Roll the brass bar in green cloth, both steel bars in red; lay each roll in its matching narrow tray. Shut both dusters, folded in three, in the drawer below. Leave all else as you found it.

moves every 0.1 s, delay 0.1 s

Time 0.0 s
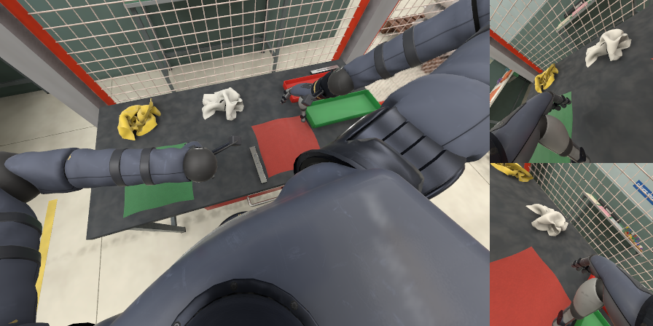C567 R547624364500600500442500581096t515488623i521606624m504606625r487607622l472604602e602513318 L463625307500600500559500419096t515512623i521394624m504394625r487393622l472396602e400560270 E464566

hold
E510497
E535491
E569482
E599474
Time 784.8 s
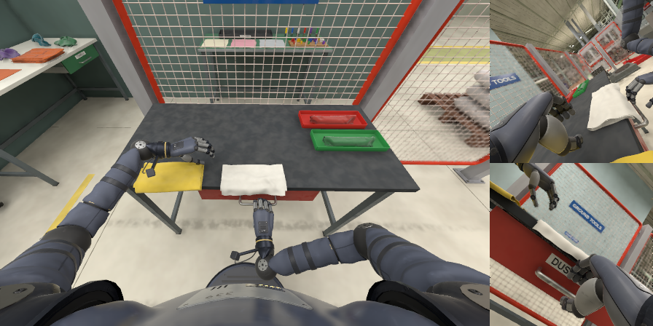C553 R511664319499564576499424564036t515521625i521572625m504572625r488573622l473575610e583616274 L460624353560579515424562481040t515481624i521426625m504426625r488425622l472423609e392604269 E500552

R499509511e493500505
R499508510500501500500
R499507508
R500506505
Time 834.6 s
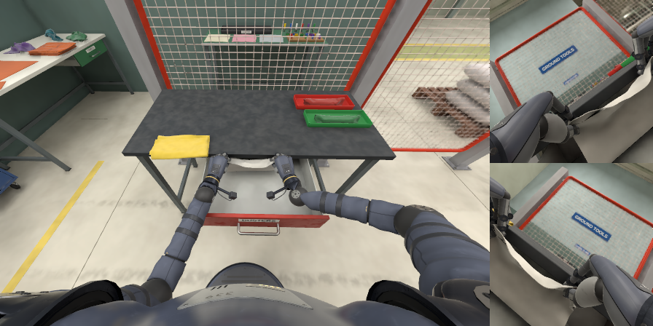C553 R531649370480564574483423562000t516537625i521549625m502546625r488547622l472549610e604598280 L479649369520564574483577438001t515464626i521448626m504448626r487453622l472451609e441631243 E500552

R500507496494500498500 L500508495495500501500
R500506492494500498500 L500507492494500502500
R500507489494500498500 L500507489493500502500
R500508489493500498500 L500507488492500502500
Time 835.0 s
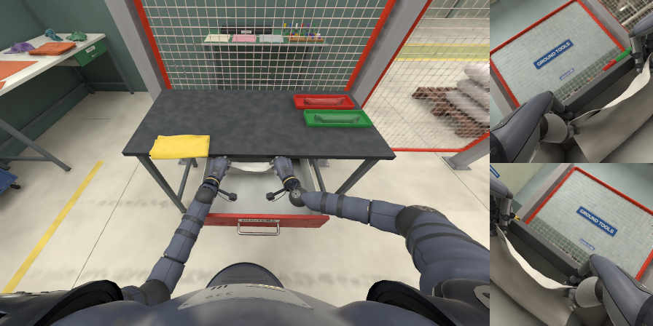C553 R532652366482571568481430569000t516537625i521549625m502546625r488547622l472549610e605598279 L479653366519571568482571432001t515464626i521448626m504448626r487453622l472451609e439631241 E500552

R500508489492500498500 L500508489492500502500
R500508489491500498500 L500509489492500502500
R499509489491500498500 L500509489492500502500
R499509489492500498500 L500509489492500502500
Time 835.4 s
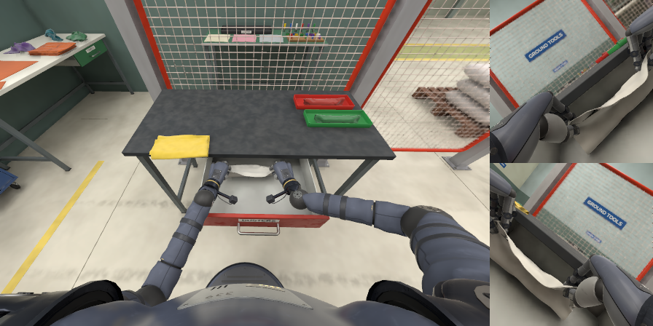C553 R531657361484580558479440577000t516537625i521550625m502546625r488547622l472549610e607596279 L479657360516579559480561424000t515464626i521448626m504448626r487453622l472451609e438631239 E500552

R500510490493500498500 L500510490492500503500
R500511490493500498500 L500510491492500503500
R500511490492500498500e500495505 L500511491492500502500
R500510491492500498500 L500511490493500502500
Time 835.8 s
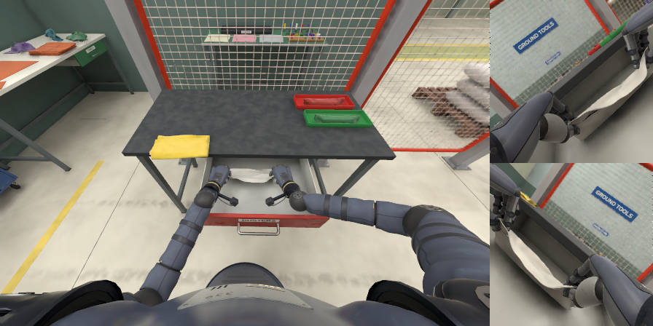C553 R531662356487586549478450583000t516537625i521550625m502546625r488547622l472549610e607595280 L479662356513586549478551417000t515464626i521448626m504448626r487453622l472451609e437631238 E500552

R500510491493500498500 L500510491494500502500
R500510491494500498500 L500509491494500501500
R500509491495500498500 L500509491494500501500e493500500
R499508492495500498500 L500508492495500502500e490500502
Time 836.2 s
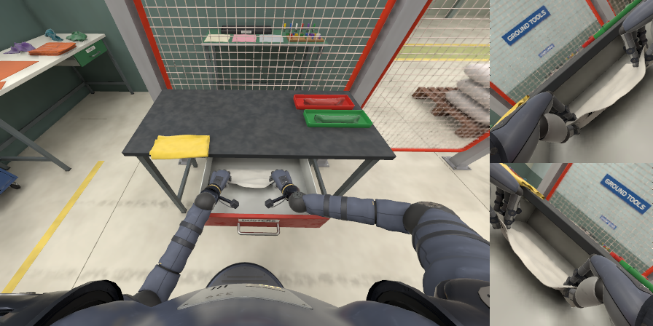C553 R531666352489591540476458588000t516537625i521550625m502546625r488547622l472549610e607594280 L479666351511591540476542412000t515464626i521448626m504448626r487453622l472451609e436631237 E500552

R499507493495500499500 L500507493495500502500e492499502
R500506493496500499500 L500507493496500501500e493499501
R500505494496500499500 L500505494497500500500e493499501
R500504495497500499500 L500504495497501500500e493499502
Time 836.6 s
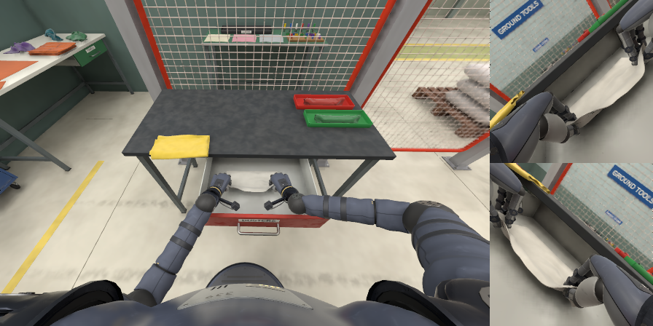C553 R531669348491594534476465590000t516537625i521550625m502546625r488547622l472549610e607594281 L479669348509593535476536410000t515464626i521448626m504448626r487453622l472451609e432631238 E500552

R500502497498500499500 L500503497498500501500e493499503
R500502498 Le495499502
L500500499499500500500
hold
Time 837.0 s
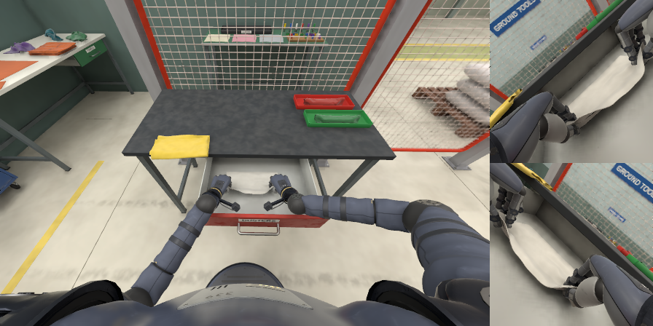C553 R531670347492594532475467591000t516538625i521550626m502546625r488547622l472549610e607594281 L479670347509594533476534409000t515464626i521448626m504448626r487453622l472451609e430631239 E500552

hold
R500499500t504536482i497479490 L500499500t505459480i497522490r500499500
R500498500499500500500t502521491i499494497m501502499r499509502l496510502 L500498500499500501500t502475490i499507497m500499499r498487503l496490503e495499504
R500497500498500500500t500487501i500524503m500528503r498533504l497525503 L500497500498500501500t500511501i500478503m499474502r497468503l496469502e491498507
R500498500498500499500t499462500i501545501m501549502r497545501l499542498 L500498500498500500500t500536499i501457501m500462500r498455500l500458498e492498507
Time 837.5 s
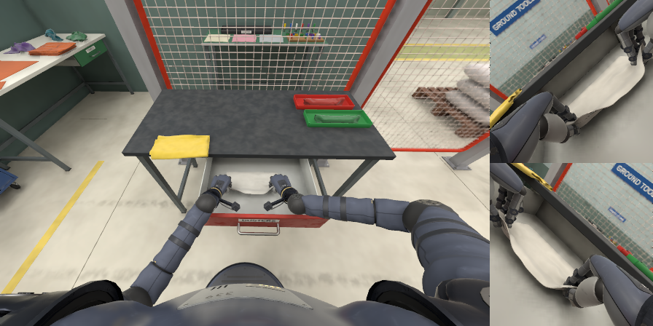C553 R531670347492594532475467591000t516538625i522550626m503547625r487548622l472551610e607594281 L479670347508594532475533409001t515464626i522448626m504448626r487451623l471449610e429630239 E500552

R500499500498501499500t499454500i499544498m501544500r501534499l502537495 L500499500498500500500t501541499i499456499m500459498r501467498l503465495
R500499499498501500500t499467498i499528496m502525497l503522494 L500499500498500500500t500533497i499470496m500475497r503483498l504480494
R500499499498500500500t500487498i499509497m501509497r502510497l502510496 L501499500498500500500i499486496m500489498r502491498l502491496
R500500500498500500500i500502500 L501500500498499501500t500504499i500494497m500498500
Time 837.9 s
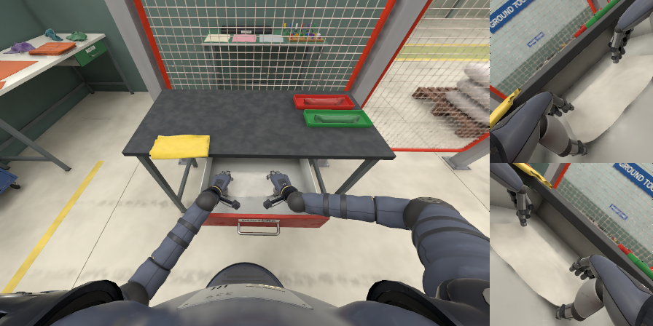C553 R531669347493595529476470592081t515499625i521595626m503594626r487590623l471594608e607593282 L479669347508595529475530408078t515500625i521408628m504405626r486409623l471407608e427630242 E500552

R499500500498501500500 Li500497499
R499500500498501499500 L500500500499499500500
Rt500501500i500499500 L500500499498499500500
R500500500498501500500
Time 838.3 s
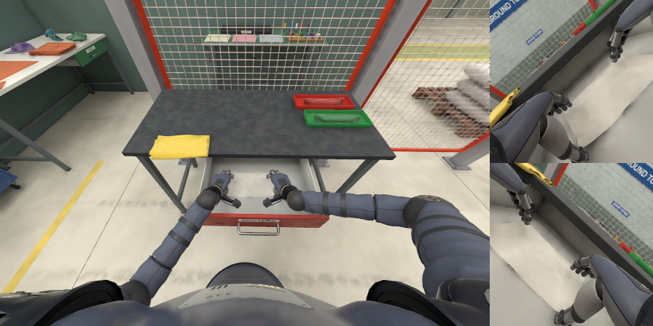C553 R531669347494596526476473593086t515496624i521597626m504597625r487597621l472598606e606592284 L479669347507596527477528407086t515504624i521403625m504403625r487403622l473406607e428630242 E500552

R500500500498501500500 L501499500498500501500
Le495499507
R499499500499500499500 L501500501498499500500e493498508
R499499499498501499500 L500500501498499500500e494498507
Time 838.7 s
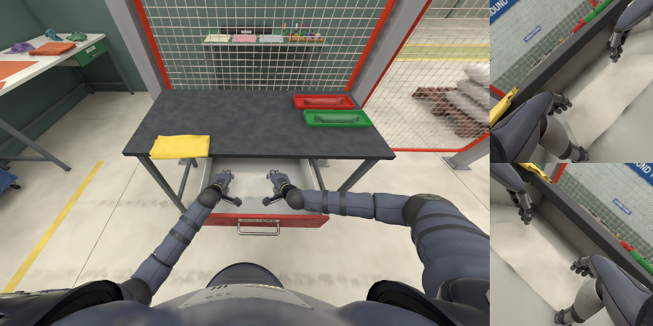C553 R531669347494597524477475594085t515497624i521597625m504597625r487597621l472598606e606591284 L479669347506597524477525406086t515504624i521403625m504403626r487403622l473406607e427629245 E500552

R499500499498501500500 L500500500498499501500e497499504
R500500500498501500500
R500500500498500499500 L501499500498500500500
R500500500498500499500 L501500500498500500500
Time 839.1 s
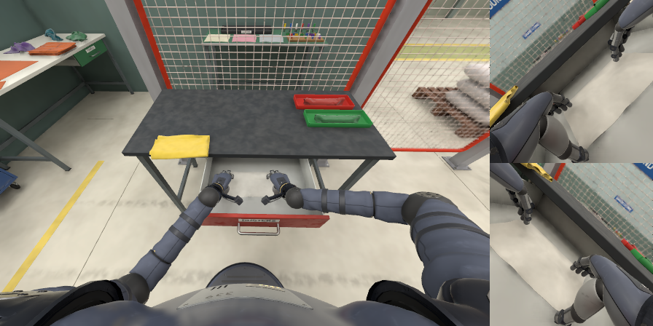C553 R531669347495598521478478595085t515497624i521597625m504597625r487597621l472598606e606591285 L479669347505597522478522405086t515504624i521403625m504403626r487403622l473406607e426629247 E500552

L500500500
R499500500498501500500 L501500499498499500500
hold
R500500500498500499500 L501500500498500501500
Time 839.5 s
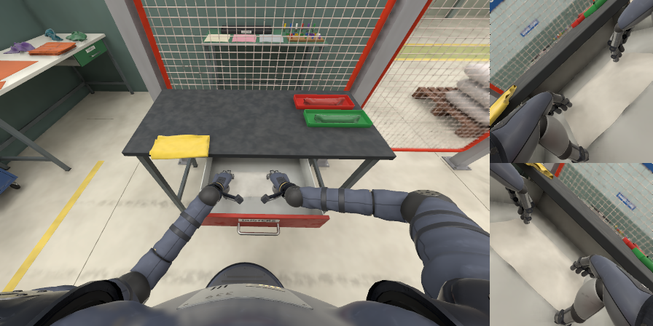C553 R531669347496598519479481596085t515497624i521597625m504597625r487597621l472598606e605590286 L480669346505598519478520404086t515504624i521403625m504403626r487403622l473406607e427629247 E500552

R500500500498500499500 L500500500498500501500
R500500499 L501500500498500500500
R500500499498500500500 L501500500498500500500
L501500500498499501500
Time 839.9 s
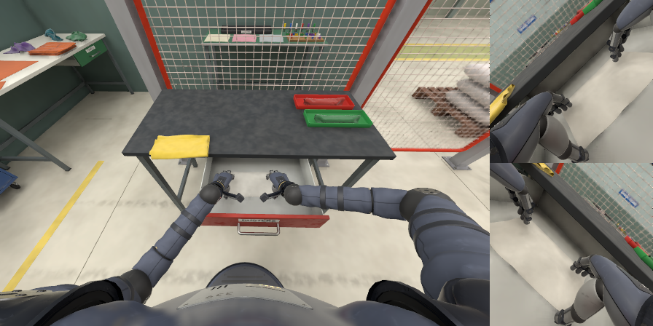C553 R531669346497599516479484596085t515497624i521597625m504597625r487597621l472598606e605589287 L480669346504599516478517404086t515504624i521403625m504403626r487403622l473406607e427629249 E500552

R500500500498501499500
L500501500499500500500
R500500500499500500500 L500501500499500500500
hold
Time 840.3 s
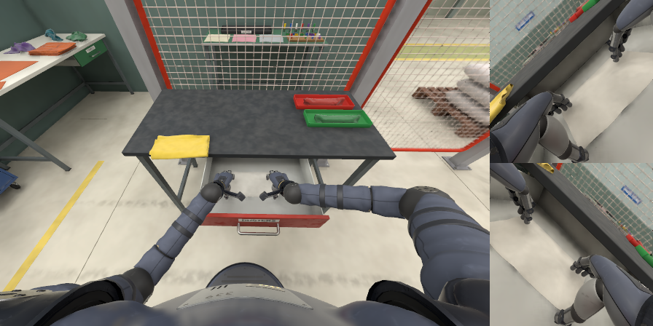C553 R531670346497599513480486597085t515497624i521597625m504597625r487597621l472598606e604589288 L480670346503599514479514403086t515504624i521403625m504403626r487403622l473406607e428629249 E500552

hold
hold
R499501500499500500500 L501501500498500500500
R499502500497500499500 L503502500497500501500e497498509
